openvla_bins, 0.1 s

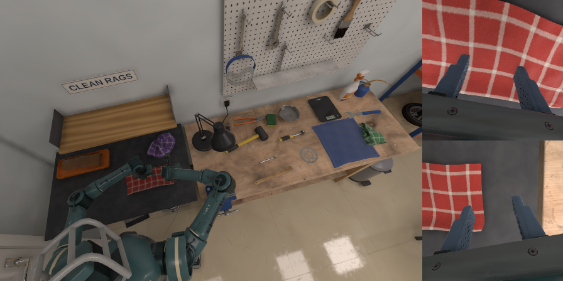R -226 172 1176, -7 7 100, 90 -43 10, 50. L -395 226 1231, 3 47 88, 97 -23 9, 60. Base. Camera 1218, -4 -47 -88

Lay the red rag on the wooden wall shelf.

128 128 128 128 128 128 117 128 129 130 128 128 128 139 128 128 128
